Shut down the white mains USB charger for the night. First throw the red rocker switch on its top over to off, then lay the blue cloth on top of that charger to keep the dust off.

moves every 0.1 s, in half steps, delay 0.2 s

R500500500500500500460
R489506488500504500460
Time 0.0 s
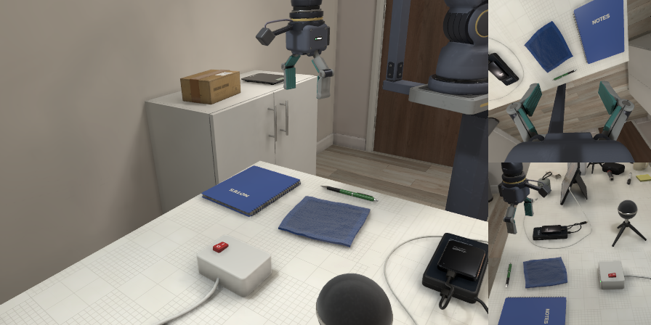C523 R527547445500600500450500587096e584445458

R472516468499510501460
R457526450499516501500
R445534434497520503500
R438538427496522504460
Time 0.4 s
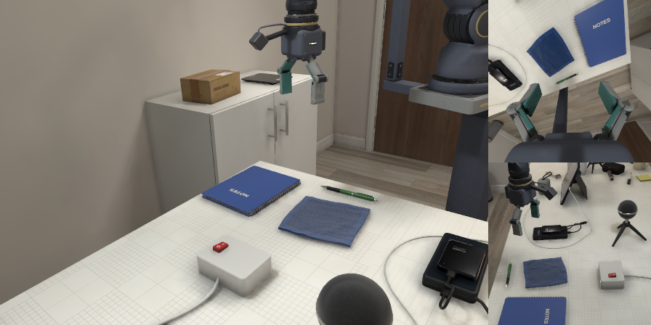C523 R522550440500600500455500589096e581446456

R435540424496524504460
R436542425497524503460
R438542424497524503460
R436544425496522504460
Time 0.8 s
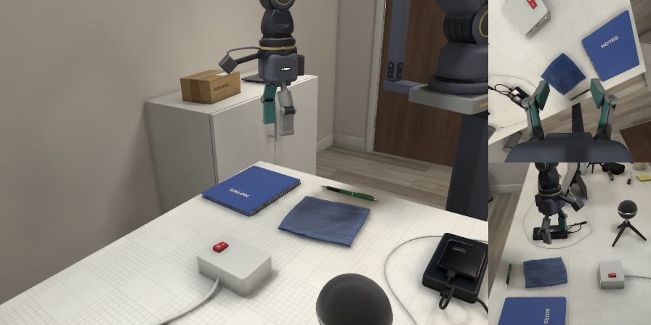C523 R509558424498600498471501596067e569456447

R438546427496522504460
R439550428497524506460
R441552429497524506465
R441558432496524504500
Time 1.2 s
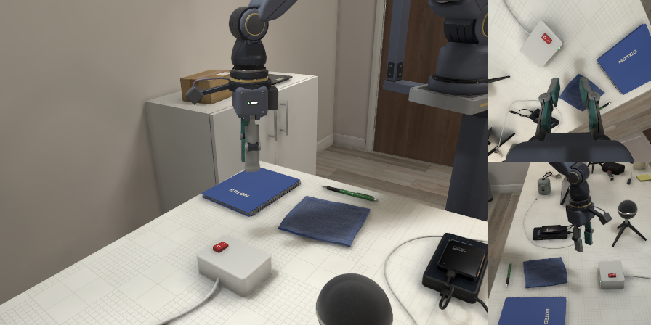C523 R495568407496600497488503599031e558471436

R443564435496524504500
R454562447496520504500
R468552464496516504500
R482532481497512503500
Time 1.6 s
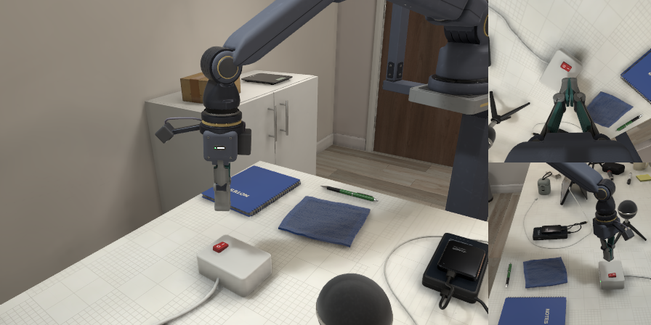C523 R483581393493600496506505600000e550493426

R493512493
hold
hold
R499504499
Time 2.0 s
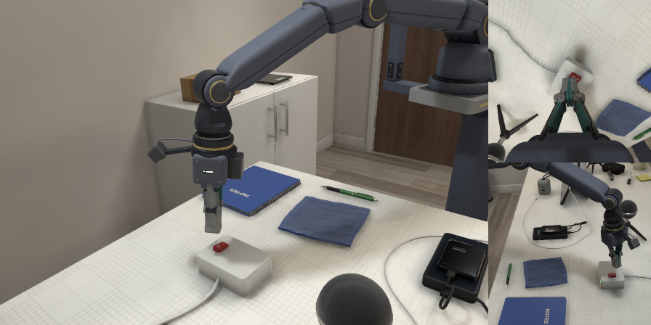C523 R480587389492600495513506599000e547505424

R496528496
R495550491
R497546494
R499530499
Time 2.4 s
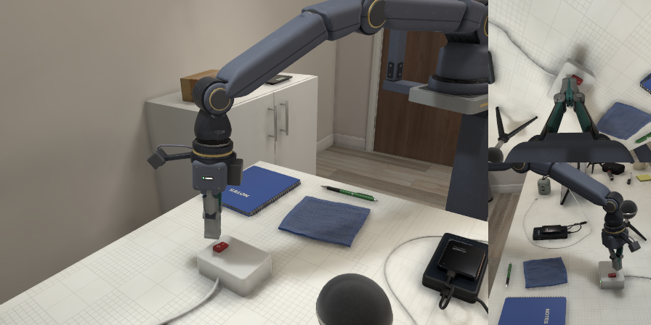C523 R479591388492600495512506599000e547508424

R497518500
R499516501
R500514503
hold
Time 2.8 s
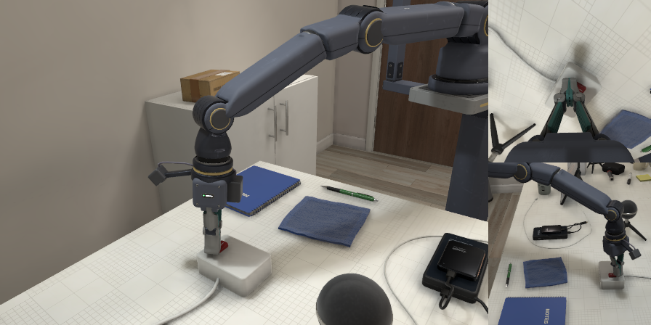C523 R479597388491599495512506599000e546515424

hold
R510494507501504499532
R524478513501508499500
R546468525501512499500
R566464534503516497500
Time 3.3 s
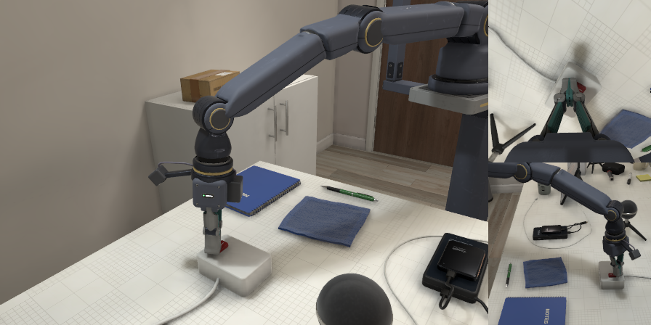C523 R480596388492600495514506599000e546514424

R577472540502516496500
R581482541502516496500
R584492544503516494500
R584498544502518493500
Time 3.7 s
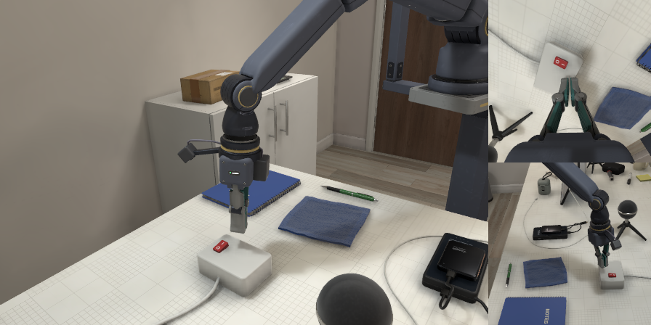C523 R493590395493600497524505597006e552491423

R583506543500518494500
R583514543503516494500
R580524543503516494500
R573536538503516494500
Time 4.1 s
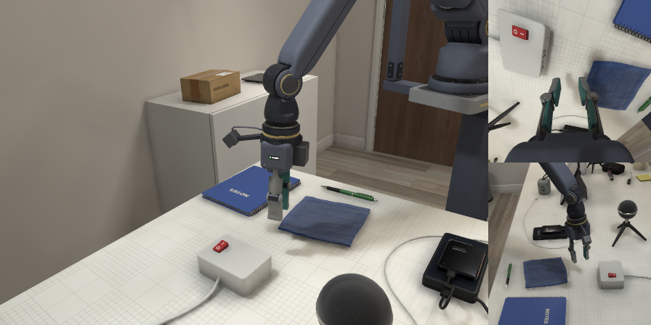C523 R511589405496600498537504593032e559477425

R553544527502514496500
R531546515502510496500
R514530509502506496500
R503510503
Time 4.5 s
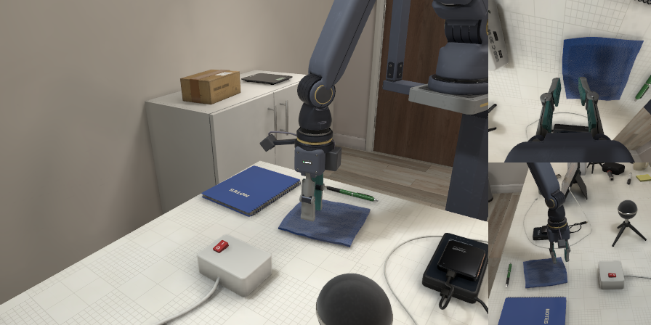C523 R526597413498600500548501588032e561474425

hold
hold
R499518499
R497534497
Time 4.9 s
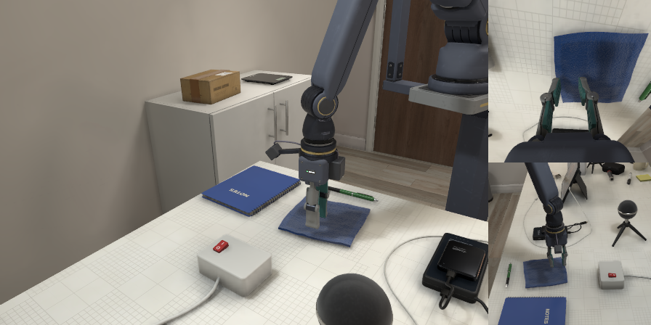C523 R528601414500600500550500587032e559477425

R497534497
R499524499499500501492
R500514500
R500508500500500500490
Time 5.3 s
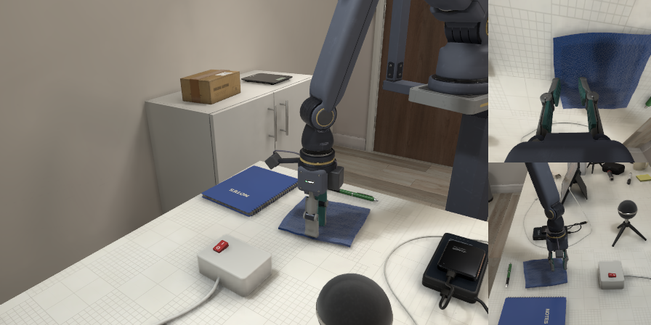C523 R528606413501600500550499587032e557481423

hold
R499508499
R499508499500500500490
R500508497500500500490
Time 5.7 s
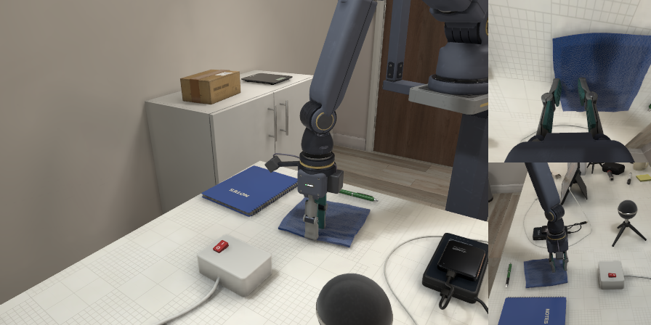C523 R527607413500600500550500586026e557482424

R501508499500500500490
R501506499500500500493
R501506499500500500495
hold
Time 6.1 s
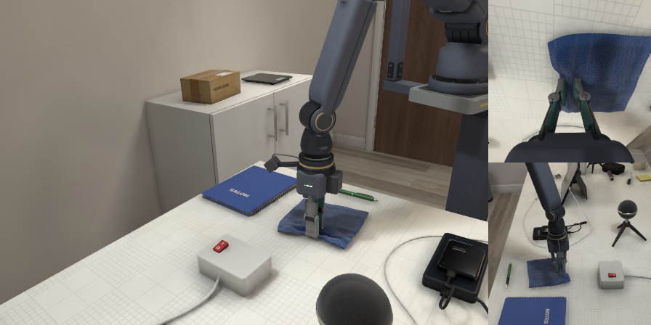C523 R527607413500600500550500586012e557482423

hold
R500480497
R499452496
R495434489500500500490
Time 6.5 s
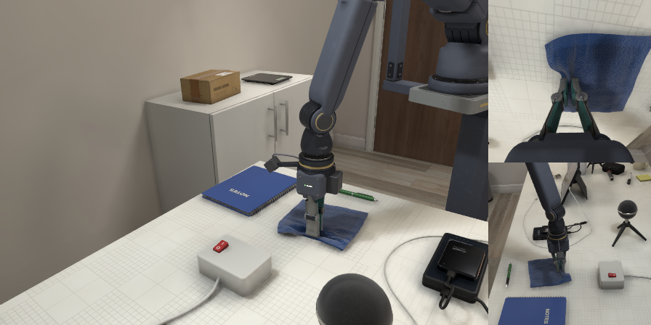C523 R527607413500600500550500586005e557482423

R492434486
R495460489
R497486497
hold
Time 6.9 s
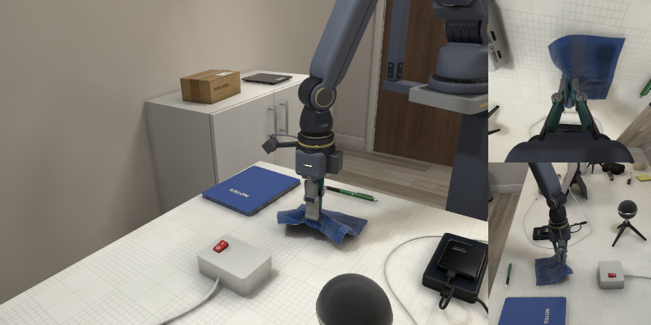C523 R526595410499600500550500586004e562474424

R500500500
hold
hold
hold
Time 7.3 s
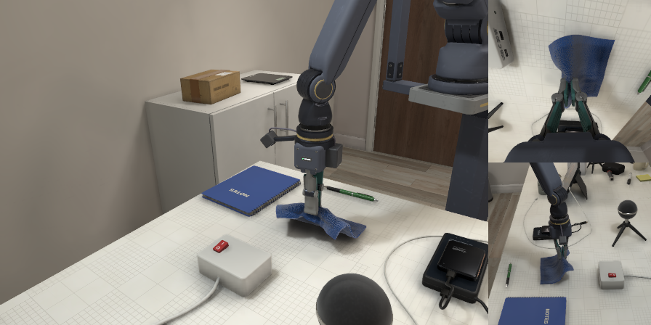C523 R525593410500600500550500586004e563473424

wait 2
R479482492499502501500
R456462486497504503500
R440450480496504504500
R431448475496506507500
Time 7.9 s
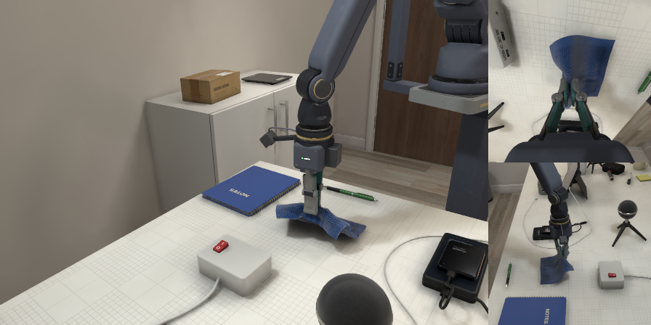C523 R524591409499600499551501586004e563472424

R423456469496508507500
R420470460496508507500
R422490453494508508500
R426510446494508508500
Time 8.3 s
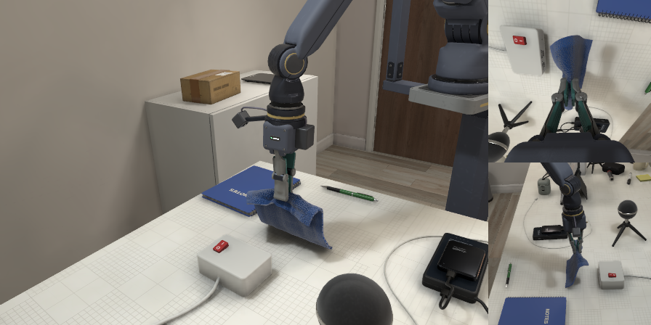C523 R509580404495600496555506584004e563473425

R430528442494506508500
R438540441494506508500
R443550441493508510500
R449556444493508510500
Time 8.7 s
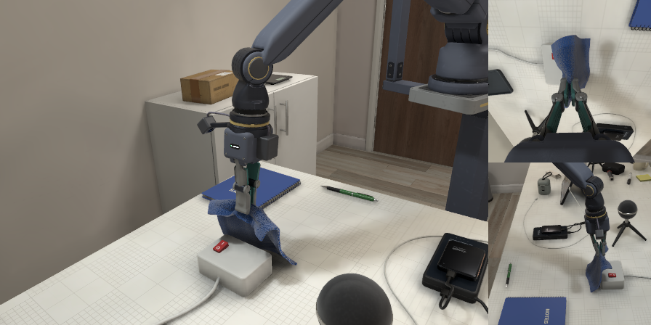C523 R492582392490599494559511580004e556486421

R461550454493506507500
R472538468494504506500
R485520484
R496506496499502501500
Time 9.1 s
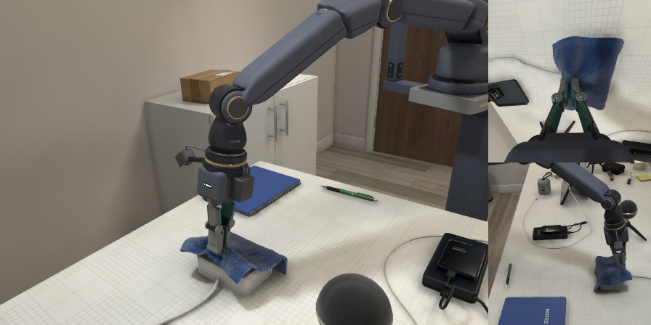C523 R482592380485598490562517577004e551507418

hold
R501502499
hold
hold
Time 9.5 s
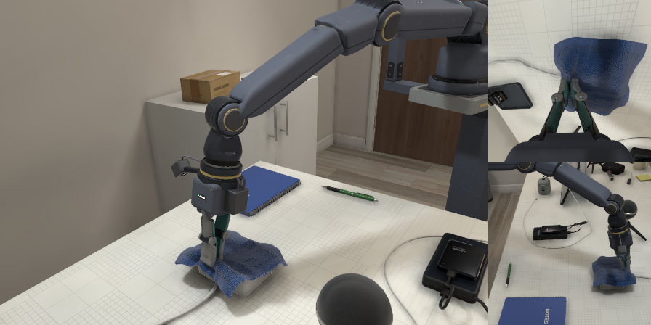C523 R480595378483598489563519576004e550512418

hold
hold
hold
R500500500500500500518
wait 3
